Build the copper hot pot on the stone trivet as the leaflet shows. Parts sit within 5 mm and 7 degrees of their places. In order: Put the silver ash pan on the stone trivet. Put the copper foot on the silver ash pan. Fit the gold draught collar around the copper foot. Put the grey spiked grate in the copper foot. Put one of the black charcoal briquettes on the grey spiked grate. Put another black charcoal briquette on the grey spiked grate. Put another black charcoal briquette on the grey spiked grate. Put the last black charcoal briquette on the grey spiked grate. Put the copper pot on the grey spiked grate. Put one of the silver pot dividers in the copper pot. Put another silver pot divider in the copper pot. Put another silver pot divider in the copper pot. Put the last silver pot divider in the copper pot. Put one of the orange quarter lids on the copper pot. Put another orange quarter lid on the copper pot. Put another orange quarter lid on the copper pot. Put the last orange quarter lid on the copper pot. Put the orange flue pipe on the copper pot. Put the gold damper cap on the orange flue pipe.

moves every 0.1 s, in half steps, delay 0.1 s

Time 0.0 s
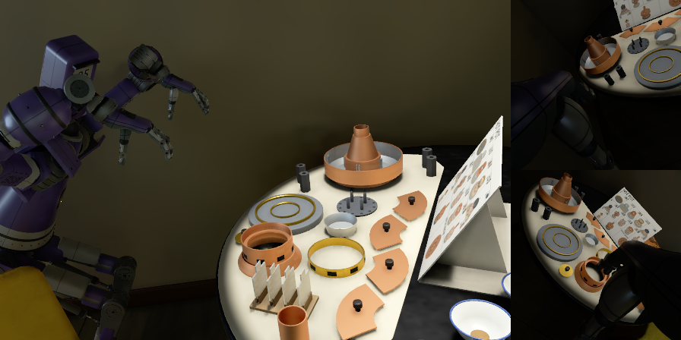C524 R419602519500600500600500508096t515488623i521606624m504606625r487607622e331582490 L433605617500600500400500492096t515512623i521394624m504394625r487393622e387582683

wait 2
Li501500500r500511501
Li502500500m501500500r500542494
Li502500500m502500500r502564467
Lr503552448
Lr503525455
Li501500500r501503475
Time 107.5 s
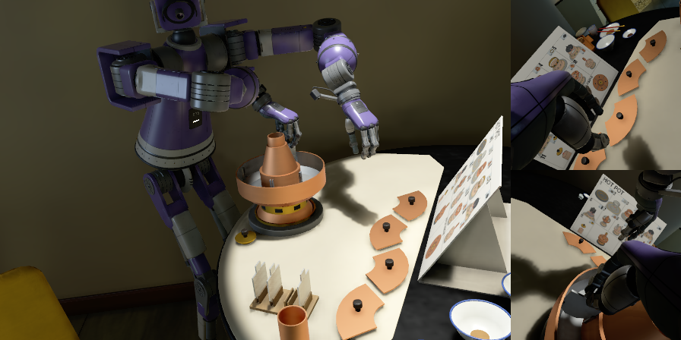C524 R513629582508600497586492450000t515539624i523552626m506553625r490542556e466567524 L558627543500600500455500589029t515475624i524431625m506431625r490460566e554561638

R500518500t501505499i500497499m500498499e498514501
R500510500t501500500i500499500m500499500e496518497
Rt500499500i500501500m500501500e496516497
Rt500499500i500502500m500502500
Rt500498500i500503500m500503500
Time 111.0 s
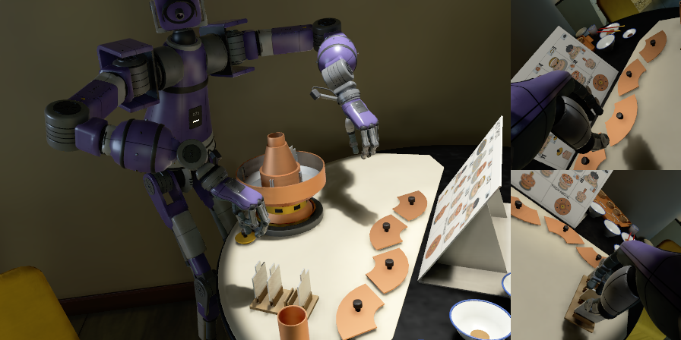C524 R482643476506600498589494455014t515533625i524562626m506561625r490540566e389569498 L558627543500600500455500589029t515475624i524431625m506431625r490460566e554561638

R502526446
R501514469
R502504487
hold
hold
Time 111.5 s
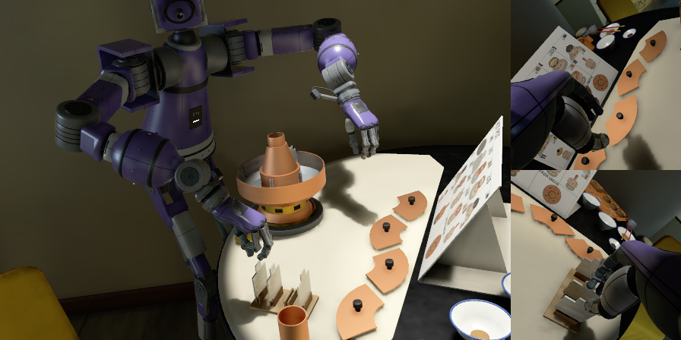C524 R483647468505600497589494455014t515533625i524562626m506561625r490540566e392570498 L558627543500600500455500589029t515475624i524431625m506431625r490460566e554561638

hold
R497500499
R497508499
R498522501
R500532500
R500534500
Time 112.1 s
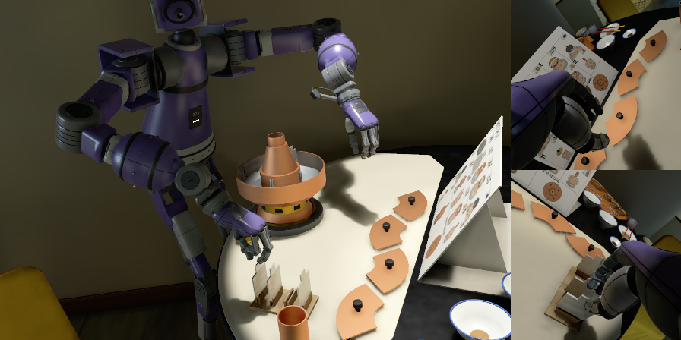C524 R482651467505600497589494455014t515533625i524562626m506561625r490540566e393572498 L558627543500600500455500589029t515475624i524431625m506431625r490460566e554561638

R500528500t500506500i500494500m500495500
R500516500
Ri500493500m500495500
Rt500505500i500493500m500495500
R500500500t500505500m500495500
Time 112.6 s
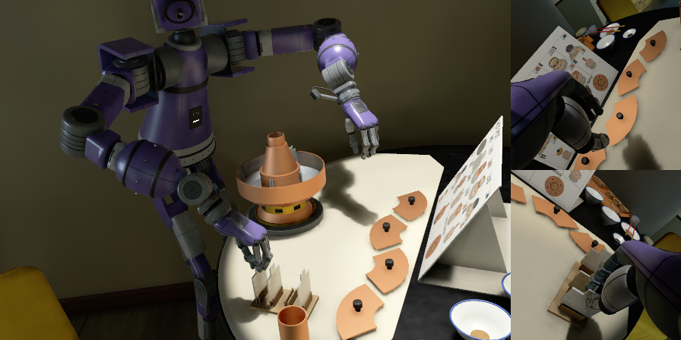C524 R482655467505600497589494455003t515538625i524555626m506556625r490540566e394574498 L558627543500600500455500589029t515475624i524431625m506431625r490460566e554561638

Rt500502500m500495500
Rt501505498i499496498m500499499
Rt501510496i498494498m500498498r500500497
R500494500t502514495i498494497m500497497
R500478500i498493497r500500497
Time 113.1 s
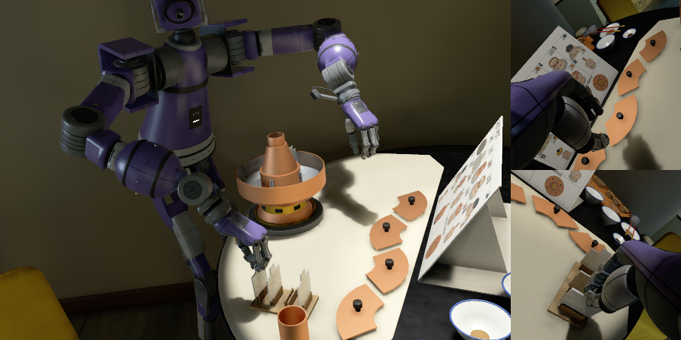C524 R482655467505600497589494455000t515539625i524553626m506554625r490540564e394574498 L558627543500600500455500589029t515475624i524431625m506431625r490460566e554561638

R501460502i498492497m500494498r500500497
R502446508m499494498r500500497
R503438526
R505438550m499494497r500500497e478470501
R510440570
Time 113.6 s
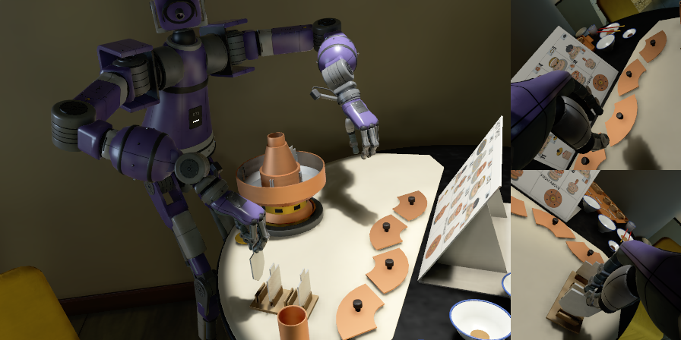C524 R483640473506600497589494455000t515540625i524552626m506554626r490540560e389568498 L558627543500600500455500589029t515475624i524431625m506431625r490460566e554561638

R511446581
R511446585r500501498
R510448584
R511448585
R511448585r500501499
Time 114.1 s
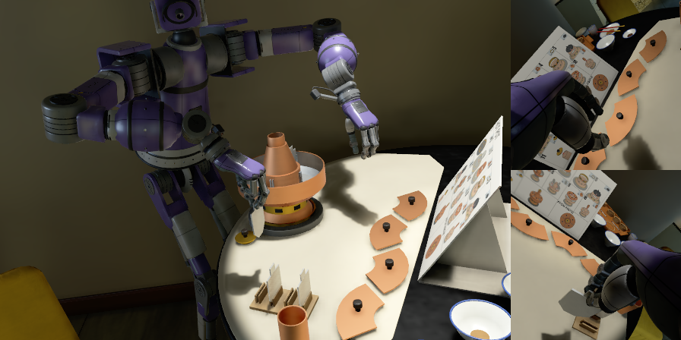C524 R486625496506600497589494455000t515540625i524552626m506554625r490541557e388565498 L558627543500600500455500589029t515475624i524431625m506431625r490460566e554561639

R511448585
R511448588e533476493
R513448589
R512450590
R512466590501498502500
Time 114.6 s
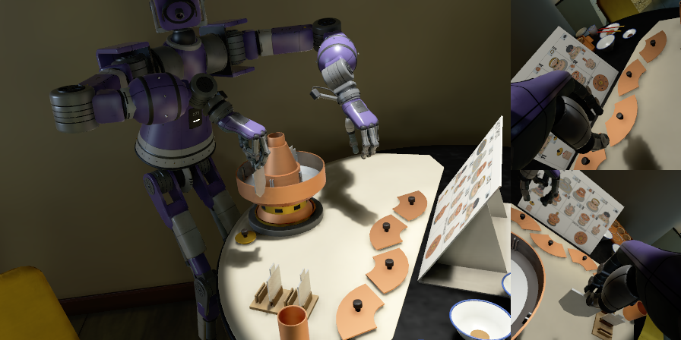C524 R489611520506600497589494455000t515540625i524552626m506554625r490542556e397559496 L558627543500600500455500589029t515475624i524431625m506431625r490460566e554561638

R512484594
R510510584e575500499
R508534562e560516501
R504546536e538528502
R502544515e516530500
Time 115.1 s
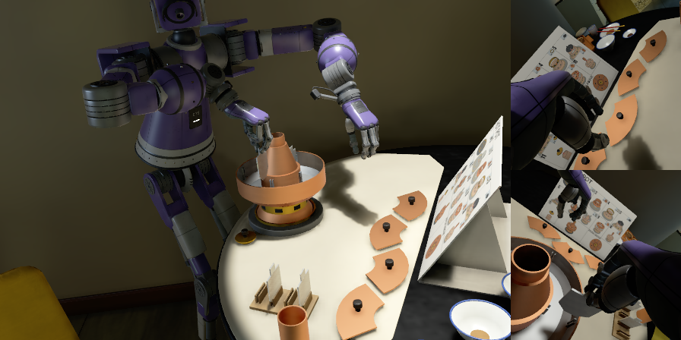C524 R491614539505600497590494456000t515540625i524552626m506554625r490542556e413560496 L558627543500600500455500589029t515475624i524431625m506431625r490460566e554561638

R500530504e504518500
R500512500
hold
hold
R502500499499502498500r500501499
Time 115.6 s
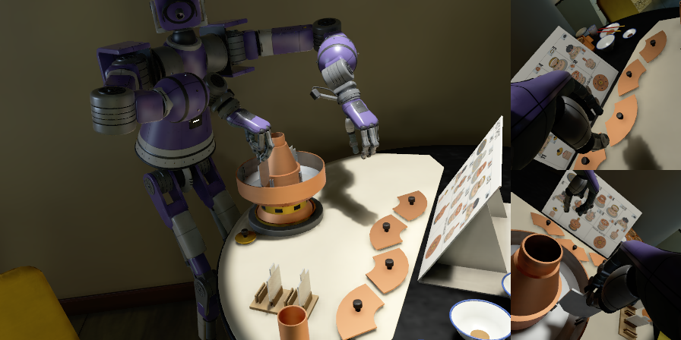C524 R491619540505600497590494456000t515540625i524552626m506554625r490542556e415564496 L558627543500600500455500589029t515475624i524431625m506431625r490460566e554561638

R503502498499506498500
R503502498497508499500
R503504498497506499500
R503512501
R500522500
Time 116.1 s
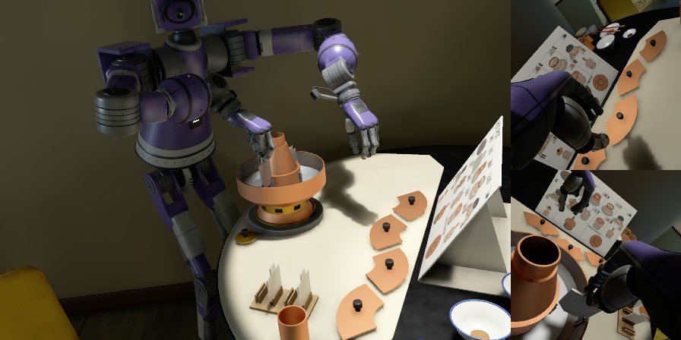C524 R492620539506600495587492452000t515540625i524552626m506554625r490543555e417565497 L558627543500600500455500589029t515475624i524431625m506431625r490460566e554561638

R498530501
R500534500
R500534500
R500532500e504514503
R500526500
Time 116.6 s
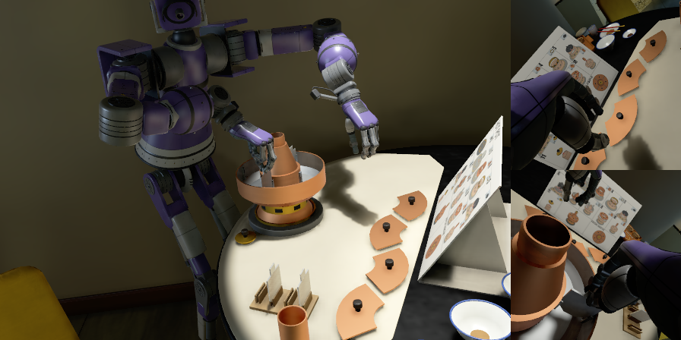C524 R492628540506600495587493452000t515540625i524552626m506554625r490543555e417571497 L558627543500600500455500589029t515475624i524431625m506431625r490460566e554561638

R500520500t501510497i499495498m500496498
R500512500t500503499i500498499m500498499
R500506500t500499500i500501500m500501500
Rt500499500i499501500m500501500
Rt500498500i500502500m500502500
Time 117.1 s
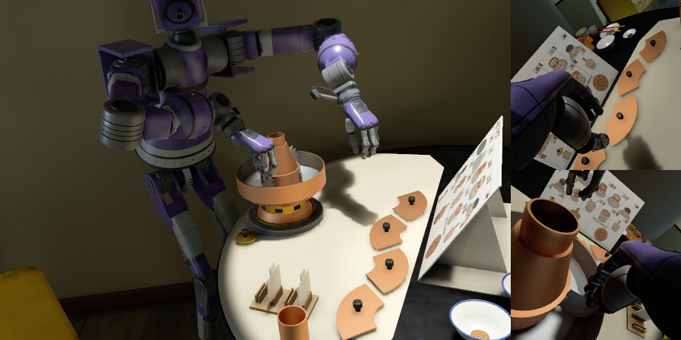C524 R492632540506600495587492452001t515538625i525554626m506555626r490543555e418573498 L558627543500600500455500589029t515475624i524431625m506431625r490460566e554562639

Rt500498500i500503500m500503500
Rt500495500i500507500m500506500r500499502
Rt500495500i499507500r500499505
R500498500r500498508
R499486498r500498507
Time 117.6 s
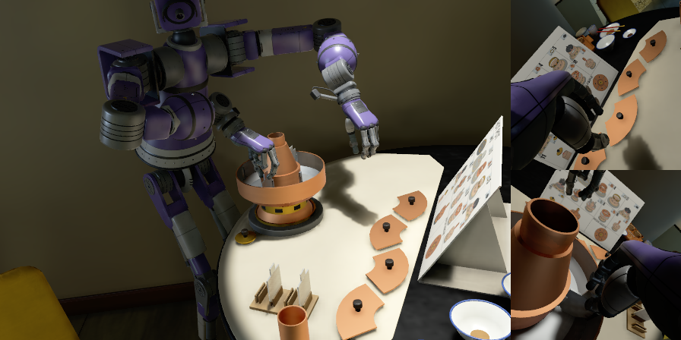C524 R492632540506600495587492452012t514533625i524560626m506561626r490542559e418573498 L558627543500600500455500589029t515475624i524431625m506431625r490460566e554562639

R500472496r500499505
R500458488r500499503
R500452475r500500502
R498466448
R498490423e438476496
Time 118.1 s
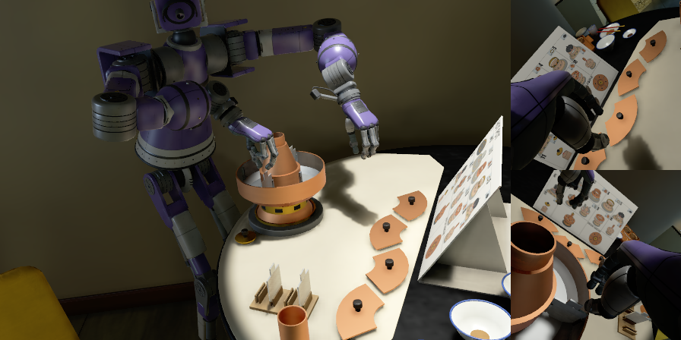C524 R492623535506600495587492452014t515532625i524562626m506561626r490540566e415568497 L558627543500600500455500589029t515475624i524431625m506431625r490460566e554562639

R497512410
R497528410500498500500 L500500500
R498536407
R498534407500498500500
R498536407
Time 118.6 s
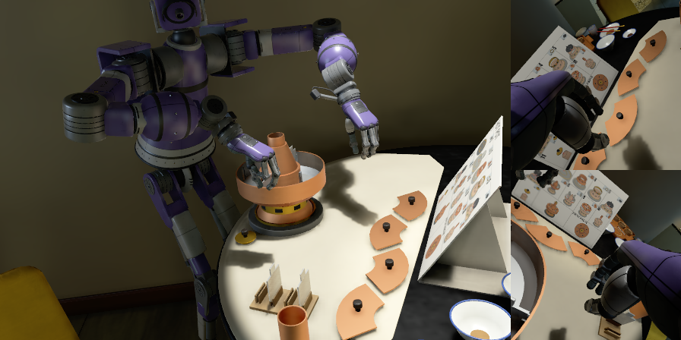C524 R492629508506600496588493453014t515532625i524562626m506561626r490540566e397566497 L558627543500600500455500589029t515475624i524431625m506431625r490460566e554561639

R498536407502498499500e483500503
R497534410e491498500
R499534409e500502500
R498536407500498500500
R498534407
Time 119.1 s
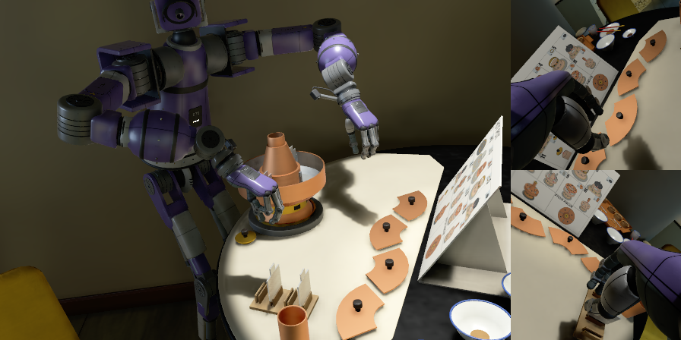C524 R491639482506600497589493455014t514532625i524562626m506561626r490540566e396566497 L558627543500600499455501589029t515475624i524431625m506431625r490460566e554561639

R498536414
R499534420
R499524441
R500514463
R501506481
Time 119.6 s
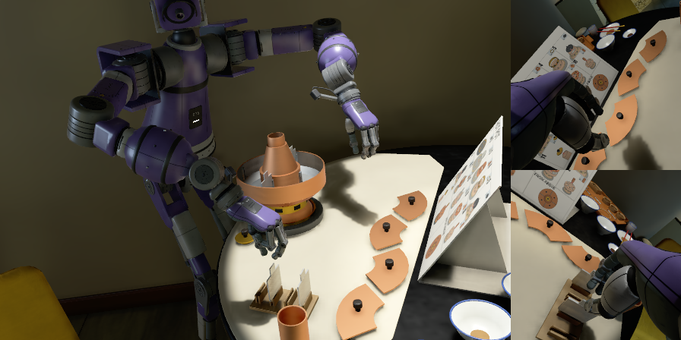C524 R491647464506600497589494455014t514532625i524562626m506561626r490540566e402569496 L558627543500600500455500589029t515475624i524431625m506431625r490460566e554561639

R499502494500498500500
hold
R500500500
R500502500
R502514499500502500500
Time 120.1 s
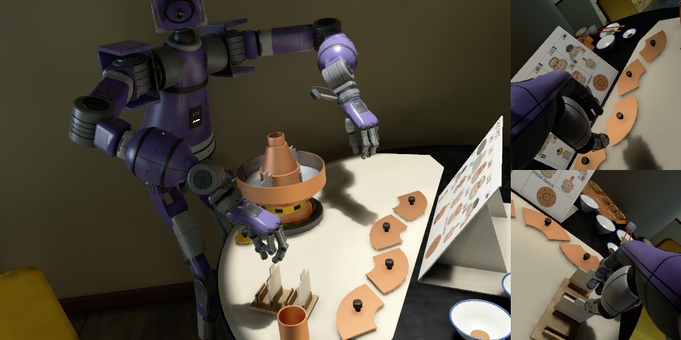C524 R491647463506600497589494456014t514532625i524562626m506561626r490540566e402569496 L558627543500600500455500589029t515475624i524431625m506431625r490460566e554561639

R501528497
R499534498498502501500
R500532500t501504500i500495500m500496500e512510500
R501522502500500500500t501507500i500493500m500494500
R502510499i500493499
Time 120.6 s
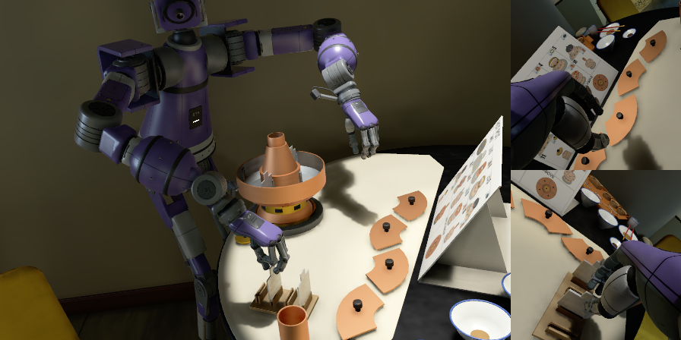C524 R491654463505600497589494454011t515534625i524560626m506559626r490540566e404572497 L558627543500600500455500589029t515475624i524431625m506431625r490460566e554561639

Rt500506499i500492499m500494499
Rt500506499m500494499
Rt500504498i500498499m500498499
Rt501509497i499497498m500498498r500500498
Rt501513495i498496497m499496497r500500497
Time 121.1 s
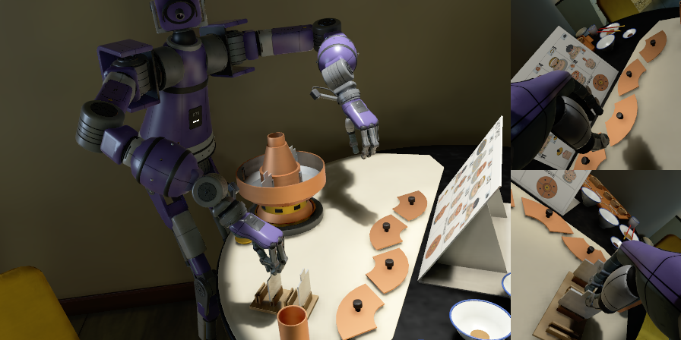C524 R491655463505600497589494455000t515539624i524553625m507554625r490540566e405572497 L558627543500600500455500589029t515475624i524431625m506431625r490460566e554562639

R500496500t501512496
R498482501i498494498r500500497
R499466503t501510497r500500497
R499450507
R500438516500498500500i499494498r500500497
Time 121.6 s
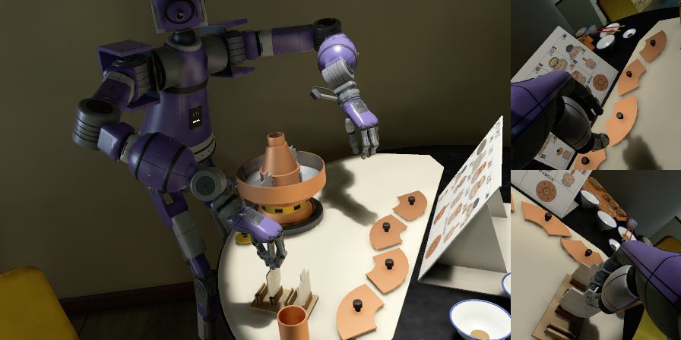C524 R491650463505600497589494454000t515540624i523553625m506554625r490540561e404570496 L558627543500600500455500589029t515475624i524431625m506431625r490460566e554562639

R497436543501490502500
R495442569501478502500
R492448580500472500500r500501498e467470503
R493454582503468501500
R494456584503466501500
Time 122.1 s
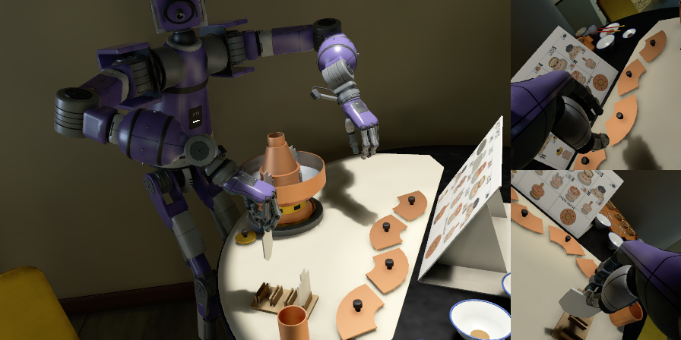C524 R489633481506600498596494473000t515540624i523553625m506554625r490541558e393561497 L558627543500600500455500589029t515475624i524431625m506431625r490460566e555562639

R495456581501466502500r500501499
R493458577501466502500
R495456576503464501500
R494458575503464501500r500501499
R496458574501462502500
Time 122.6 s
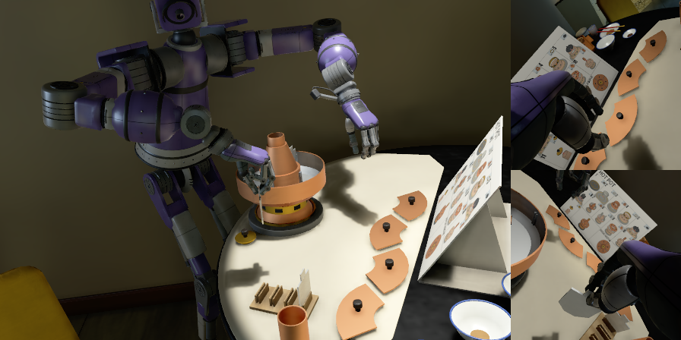C524 R487621503505600500600495506000t515540624i523553625m506554625r490542556e389557498 L558627543500600500455500589029t515475624i524431625m506431625r490460566e555562639

R495462572501464502500e503482501
R496460574501464502500e504480500
R496460574501464502500e513484499
R496462571503464501500e515488498
R496462571503464501500
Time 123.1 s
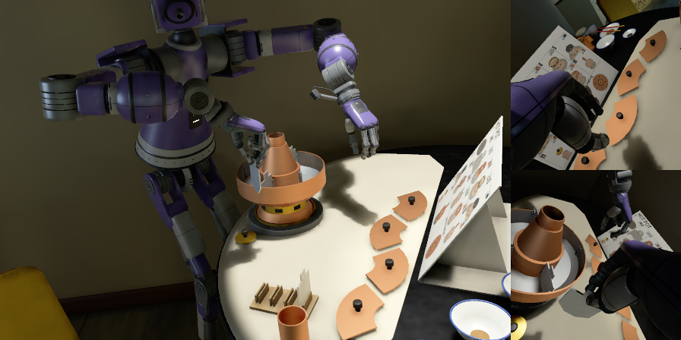C524 R486610523504600502592496540000t515540624i523553625m506554625r490543556e391553498 L558627543500600499455500589029t515475624i524431625m506431625r490460566e554561639

R495468572501464502500
R494472575501464502500
R495480576501464502500
R494484579501464502500
R494488579501464502500e547486499
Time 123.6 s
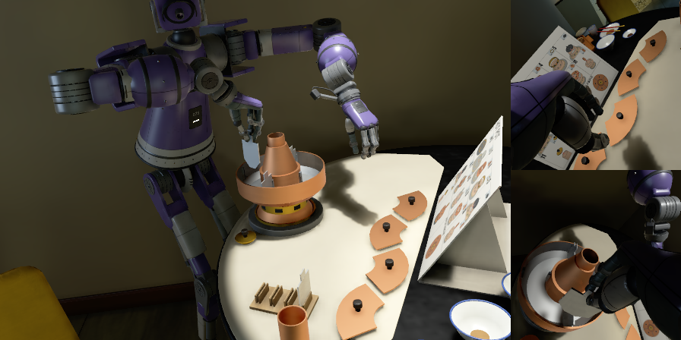C524 R484603543502600503573497568000t515540624i523553625m506554625r490543556e399550497 L558627543500600500455500589029t515475624i524431625m506431625r490460566e554561639

R495490581501464502500e553482500
R495494585500466500500
R493508586500468500500
R493530577501472502500
R495558560501482502500
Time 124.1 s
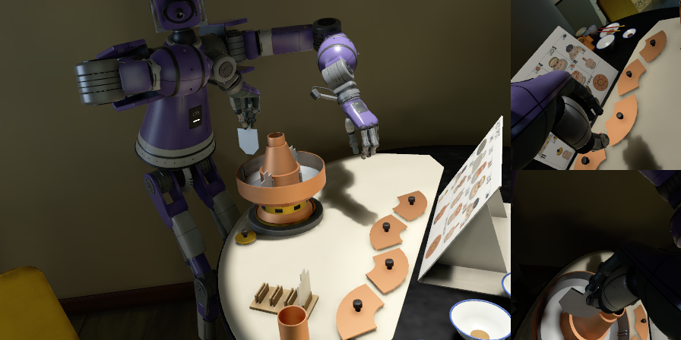C524 R483603564500600503550498586000t515540624i523553625m506554625r490543556e412548497 L558627543500600500455500589029t515475624i524431625m506431625r490460566e554561638

R498576540500492500500e542528502
R498568522e526524501
R499544507e512520500
R498522501e502512499
Re496504497
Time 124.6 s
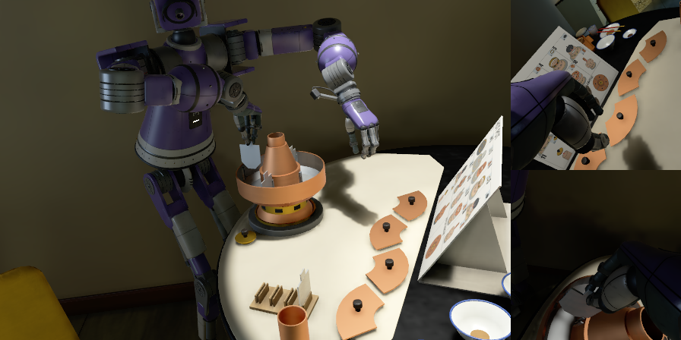C524 R482619572500600503545498589000t515540624i523553625m506554625r490543556e422555498 L558627543500600500455500589029t515475624i524431625m506431625r490460566e554562639

hold
hold
R500504496503500498500
R499508494504502495500
R497516495504502495500
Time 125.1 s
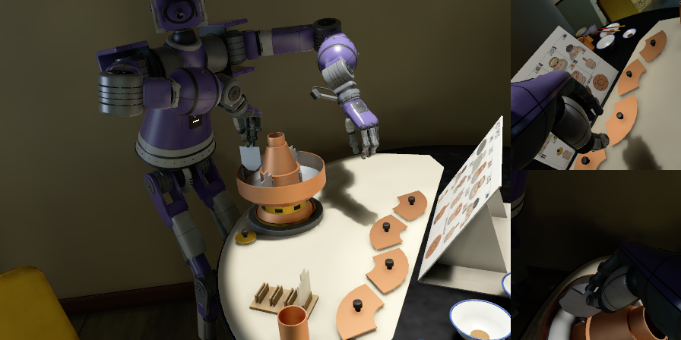C524 R482620571501600504546495589000t515540624i523553625m506554625r490543556e420556497 L558627543500600500455500589029t515475624i524431625m506431625r490460566e554561639

R498522497505502497500
R499528498
R500532500
R500534500
R500532500
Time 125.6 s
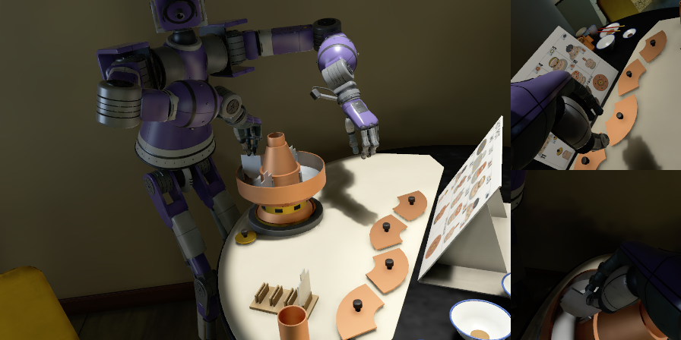C524 R482628571503600507546493588000t515540624i523553625m506554625r490543556e419562497 L558627543500600500455500589029t515475624i524431625m506431625r490460566e554561639

R500526500e504508500
R500518500t501508497i499495498m500497499
R502510499t500503499i500498499m500499499
R500506500t500499500i500501500m500501500
Rt500499500i500502500m500501500
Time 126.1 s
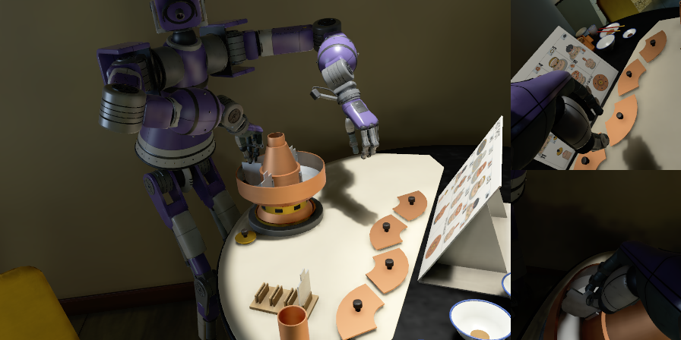C524 R482632571503600507546493588000t515539624i524553625m506554625r490543556e420564497 L558627543500600500455500589029t515475624i524431625m506431625r490460566e554561639

Rt500498500i500502500m500502500
Rt500498500i500503500m500503500
Rt500494500i500506500m500506500r500499502
Rt500495500r500499505
R500498500m500503500r500497506
R500484500r500498506
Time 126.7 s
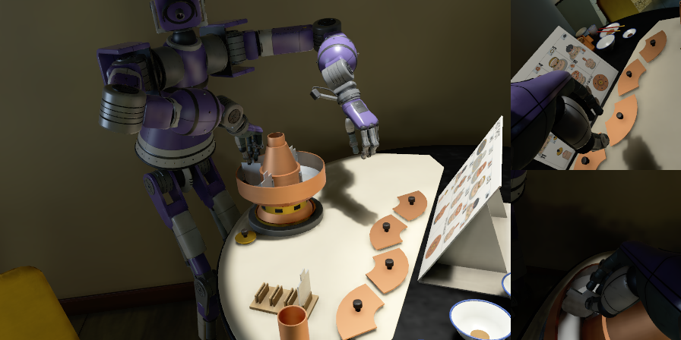C524 R482633571503600507546493588012t515533624i524560625m506561625r490542559e420564497 L558627543500600500455500589029t515475624i524431625m506431625r490460566e554561639

R500466496r500499505
R499450482500502500500r500500504
R497444465500506500500
R492460438500516500500
R490480414500524500500e421488499
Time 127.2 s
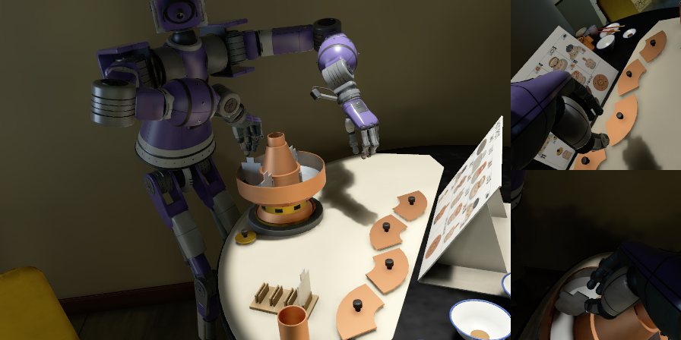C524 R481622565503600506549493587013t515533624i524561625m506561625r490540566e410559496 L558627543500600500455500589029t515475624i524431625m506431625r490460566e554561639

R490502405498530501500
R490514405498534501500
R492518408498534501500
R491518411498534501500
R490518414499534503500
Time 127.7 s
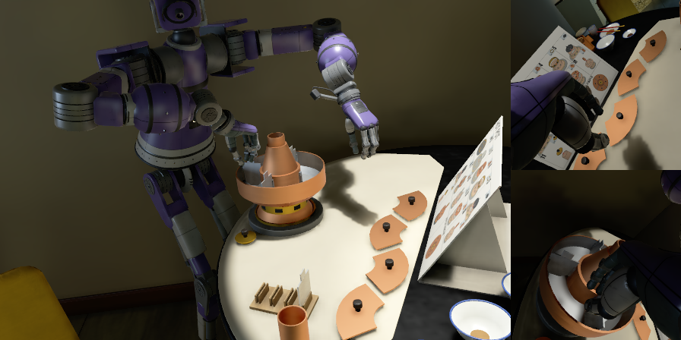C524 R479623542505600505571493570013t515533624i524561625m506561625r490540566e394559497 L558627543500600500455500589029t515475624i524431625m506431625r490460566e554561639

R491518415499534503500e464500509
R492518417498536501500
R493516419497536502500
R492516420497536502500
R492516417498536501500
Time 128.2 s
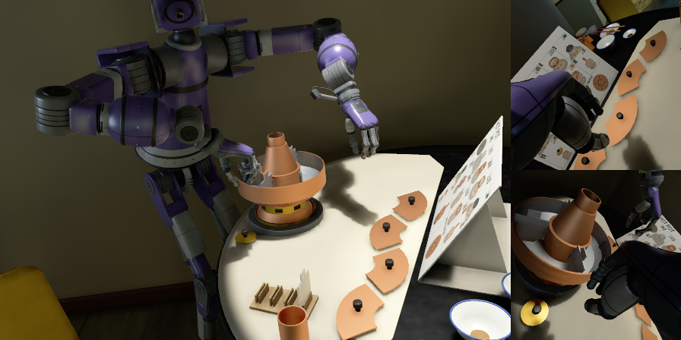C524 R476628518504600503590495543013t515533624i524561625m506561625r490540566e383560499 L558627543500600500455500589029t515475624i524431625m506431625r490460566e554561639

R492516417499536503500
R492516420499534503500
R492518417498536501500e494496501
R492518417498536501500
R494516416498536501500
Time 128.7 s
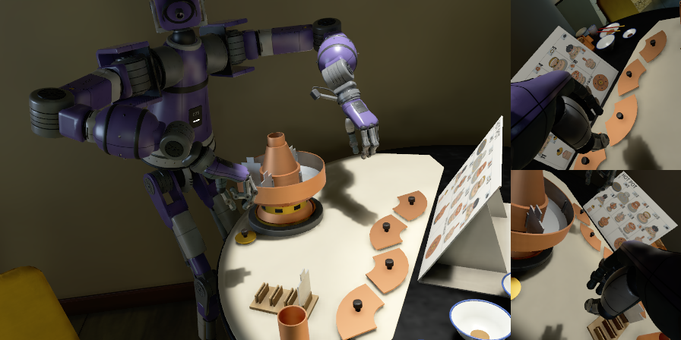C524 R474633493503600501600497506014t515533624i524561625m506561625r490540566e380561500 L558627543500600500455500589029t515475624i524431625m506431625r490460566e555562639

R492516417499534503500
R491516415499534503500
R491518411498534501500
R491518411498532501500
R491518406500532500500e530502492
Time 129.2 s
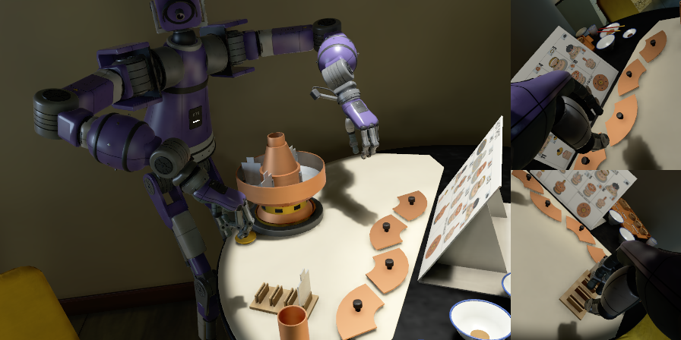C524 R471638469501600500597499474014t515533624i524561625m506561625r490540566e384563499 L558627543500600500455500589029t515475624i524431625m506431625r490460566e554562639

R493518405500532500500
R492518413499528503500
R492516433499518503500
R495508455498508501500
R497504479
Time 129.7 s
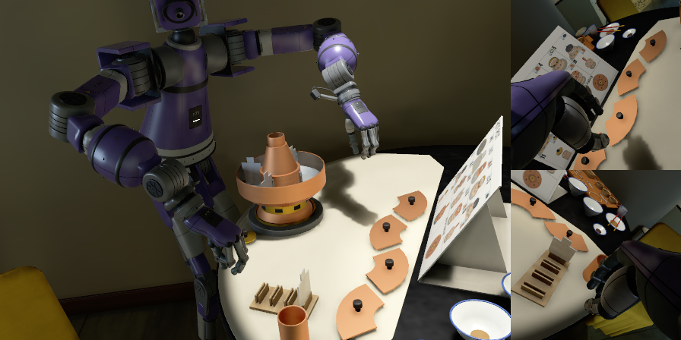C524 R469642447500600501588501452014t515533624i524561625m506561625r490540566e392566497 L558627543500600500455500589029t515475624i524431625m506431625r490460566e554561638

R501502493
hold
hold
hold
hold
R498500501
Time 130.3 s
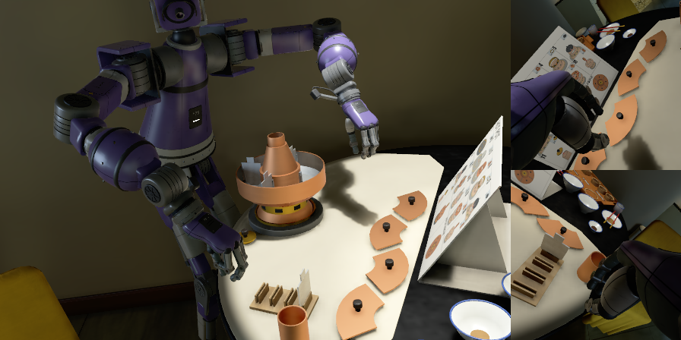C524 R469642445500600500588500452014t515533624i524561625m506561625r490540566e393566497 L558627543500600500455500589029t515475624i524431625m506431625r490460566e554561639

hold
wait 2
R500498500 L500498500
R500496500e496498497 Le502498499
Re495500498 L500498500
Re492508498 L500498500e504510503
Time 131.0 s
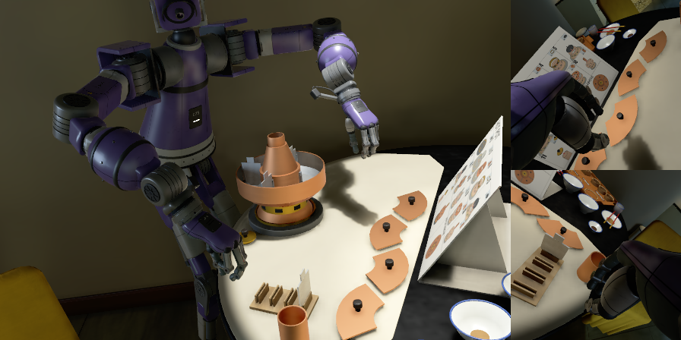C524 R469642446500600500588500452014t515533624i524561625m506561625r490540566e393566497 L558627543500600500455500589029t515475624i524431625m506431625r490460566e554561638

Re489510497 Le505514504
R500500500500500500500e489516497 Le506518503
Re487518498 L500496500e506520503
Re487520498 Le506522503
Re487524498 Le506524503
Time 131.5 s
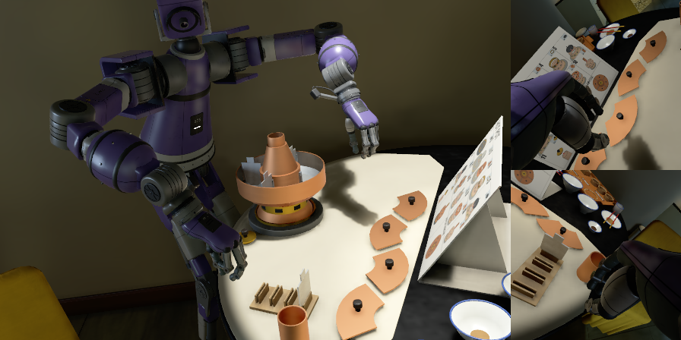C524 R469642446500600500588500452014t515533624i524561625m506561625r490540566e389571496 L558627543500600500455500589029t515475624i524431625m506431625r490460566e556566640

Re487526498 Le506526503
Re487528498 Le505528502
Re488530500 Le505528502
Re490528499 Le503526501
Re493530499 Le504526500
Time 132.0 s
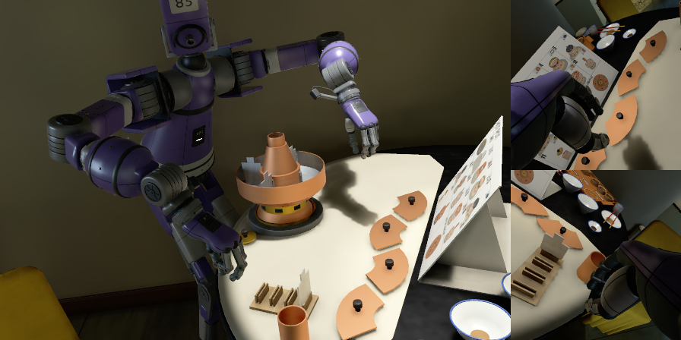C524 R469642446500600500588500452014t515533624i524561625m506561625r490540566e386578496 L558626543500600499455501589029t515475624i524431625m506431625r490460566e558574640

Re493530499 Le504526500
R501500502e495526498 Le502524499
Re495530498 L500502500e503526498
Re496530500 L500500500e502524499
Re497524499 Le502522499
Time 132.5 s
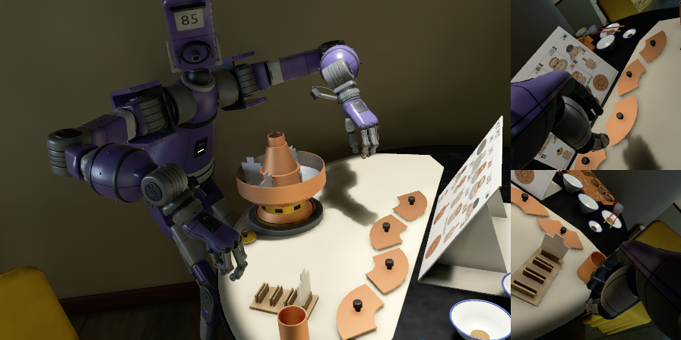C524 R469642446500600500588500452014t515533624i524561625m506561625r490540566e385587495 L558626543500600500455500589029t515475624i524431625m506431625r490460566e559581640

Re497522499 Le501520497
R500502500e497528499 Le502522499
Re499530498 Le503526496
Re499524498 L500500500e501520497
Re499524498 Le502522495
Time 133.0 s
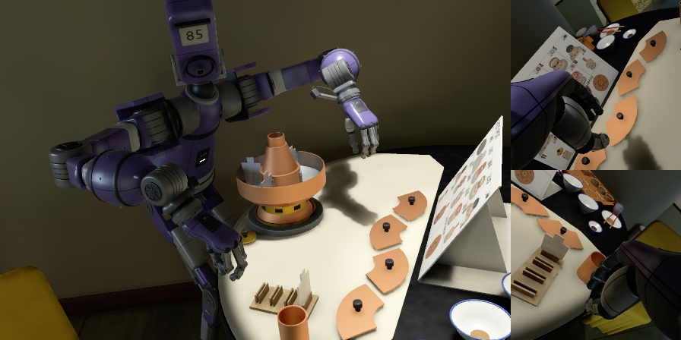C524 R469642446500600500588500452014t515533624i524561625m506561625r490540566e384592495 L558626543500600500455500589029t515475624i524431625m506431625r490460566e559586640

R500502500e499520498 Le501516497
Re499516498
Re500510500 L500502500e501510497
L500504500
L500504500
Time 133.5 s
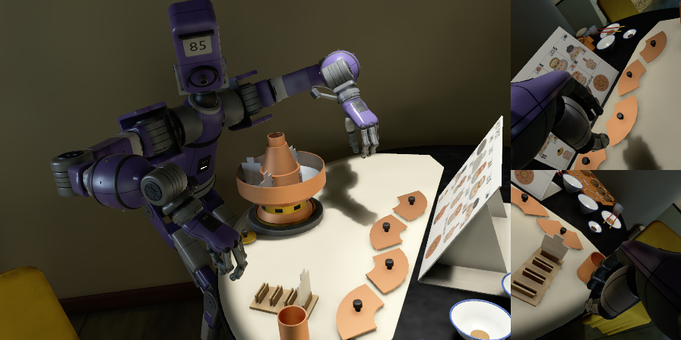C524 R469642446500600500588500452014t515533624i524561625m506561625r490540566e384597495 L558626543500600499455501589029t515475624i524431625m506431625r490460566e559590639

hold
hold
hold
B500497506
B498491520
